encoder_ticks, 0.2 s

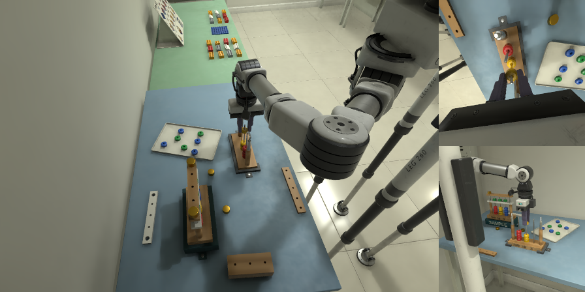R joints -50 101 93 135 84 80 5, 566 -103 936, 0 -1 -100, 100 1 0, 24. Torso joints 670. Base. Camera 706 490 1521, -5 -66 -75, -99 12 -4
1481,3194,3106,3583,3008,2959,2106,24,670,0,0,2048

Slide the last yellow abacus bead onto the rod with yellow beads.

1491,3168,3168,3582,3071,2931,2095,20,670,0,0,2048
